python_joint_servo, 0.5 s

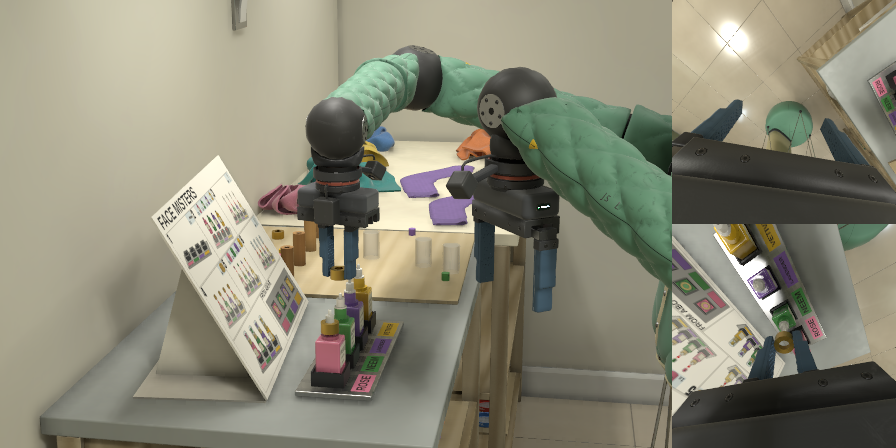R joints 106 7 -92 96 106 -88 -164, 651 228 156, 0 0 -100, -95 31 0, 25. L joints 110 97 -76 134 113 -116 76, 395 518 236, 0 0 -100, 57 -82 0, 110. Torso joints 492. Camera 370 1767 642, 18 -95 -26, -98 -18 -1
right.servo_j([1.855, 0.129, -1.606, 1.672, 1.848, -1.544, -2.864])
right.gripper.move(0.025)
left.servo_j([1.924, 1.701, -1.321, 2.346, 1.976, -2.018, 1.334])
left.gripper.move(0.110)
torso.move(0.492)

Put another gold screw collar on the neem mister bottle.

right.servo_j([1.822, 0.132, -1.627, 1.692, 1.812, -1.518, -2.853])
right.gripper.move(0.000)
